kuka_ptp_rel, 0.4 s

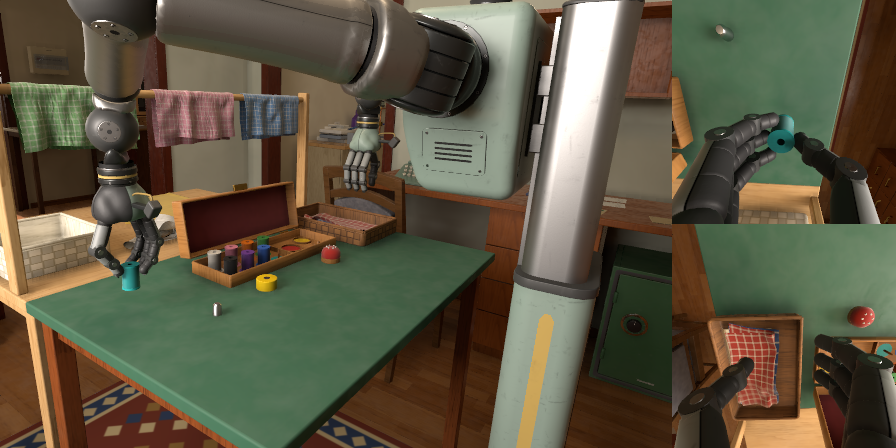R joints 124 56 -122 132 -76 12 73, 401 -267 171, -1 0 -100, 1 100 0, 69, tips 0 -44 145, 23 43 146, 0 43 147, -23 43 146. L joints 108 54 -122 97 -71 9 36, 532 364 93, 0 -3 -100, 9 100 -3, 23, tips 0 18 144, 23 -15 145, 0 -22 147, -23 -15 145. Torso joints 715. Base. Camera -148 809 389, 49 -83 -27, -85 -52 4

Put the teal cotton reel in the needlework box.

R: PTP_REL {A1 0.00, A2 -0.04, A3 0.01, A4 0.03, A5 0.01, A6 0.00, A7 0.07}
R: GRIP(69.7)
L: PTP_REL {A1 -1.24, A2 -5.24, A3 5.03, A4 7.38, A5 -1.18, A6 -1.02, A7 12.77}
L: GRIP(8.2)
